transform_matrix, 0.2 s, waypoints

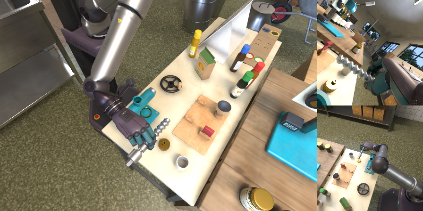R 568 -319 140, 53 -16 -83, 84 -6 54, 20, tips 15 26 124, 23 61 125, 5 62 124, -10 42 56, -22 42 51. Base. Camera 677 -454 649, -26 46 -85, 83 55 4
matrix: 0.136 0.838 0.528 0.568 0.986 -0.060 -0.158 -0.319 -0.101 0.542 -0.834 0.140; gripper: 0.020; thumb: 0.015 0.026 0.124; index: 0.023 0.061 0.125; middle: 0.005 0.062 0.124; ring: -0.010 0.042 0.056; little: -0.022 0.042 0.051
base: 0.000 0.000 0.000

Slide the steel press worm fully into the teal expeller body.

matrix: 0.136 0.836 0.532 0.533 0.987 -0.068 -0.146 -0.379 -0.086 0.545 -0.834 0.135; gripper: 0.005; thumb: 0.019 0.060 0.110; index: 0.021 0.047 0.119; middle: 0.006 0.047 0.117; ring: -0.011 0.042 0.056; little: -0.021 0.042 0.051
